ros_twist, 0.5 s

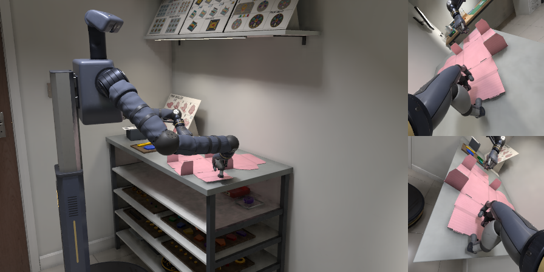R 511 -255 879, 2 13 -99, 15 98 13, 30, tips 16 16 107, 16 79 108, 6 44 74, -10 40 66, -21 39 59. L 523 212 880, 1 -14 -99, -9 99 -14, 31, tips 16 -15 107, 16 -79 107, 6 -44 74, -10 -40 66, -22 -39 59. Base. Camera -213 -1735 1457, 40 89 -23, 91 -41 0

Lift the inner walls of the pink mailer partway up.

right_twist: {linear: {x: -0.001, y: -0.001, z: -0.059}, angular: {x: -0.07, y: 0.00, z: 0.00}}
right_gripper: {position: 0.030}
right_thumb: {thumb_x: 0.000, thumb_y: 0.000, thumb_z: 0.000}
right_index: {index_x: 0.000, index_y: 0.000, index_z: 0.000}
right_middle: {middle_x: 0.000, middle_y: 0.000, middle_z: 0.000}
right_ring: {ring_x: 0.000, ring_y: 0.000, ring_z: 0.000}
right_little: {little_x: 0.000, little_y: 0.000, little_z: 0.000}
left_twist: {linear: {x: 0.000, y: 0.000, z: -0.060}, angular: {x: 0.07, y: 0.00, z: 0.00}}
left_gripper: {position: 0.030}
left_thumb: {thumb_x: 0.000, thumb_y: 0.000, thumb_z: 0.000}
left_index: {index_x: 0.000, index_y: 0.000, index_z: 0.000}
left_middle: {middle_x: 0.000, middle_y: 0.000, middle_z: 0.000}
left_ring: {ring_x: 0.000, ring_y: 0.000, ring_z: 0.000}
left_little: {little_x: 0.000, little_y: 0.000, little_z: 0.000}
cmd_vel: {linear: {x: 0.000, y: 0.000}, angular: {z: 0.000}}
